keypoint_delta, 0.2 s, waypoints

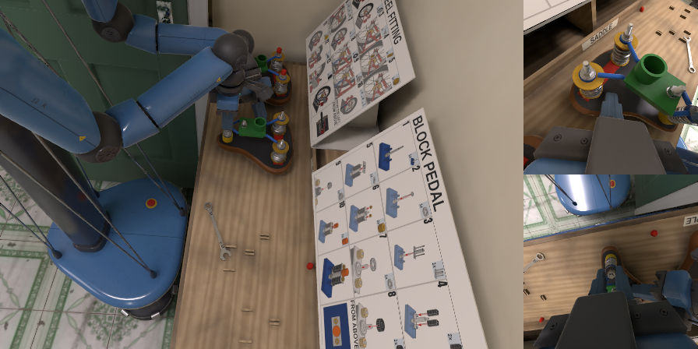R -9 737 611, 0 100 0, 4 0 100, 20. L 91 799 659, 35 68 -65, -88 1 -47, 0. Base. Camera 865, 9 85 52, 99 -11 0

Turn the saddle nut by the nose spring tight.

R501501500500500514499500488 L500503499494502499502502504 B500500500
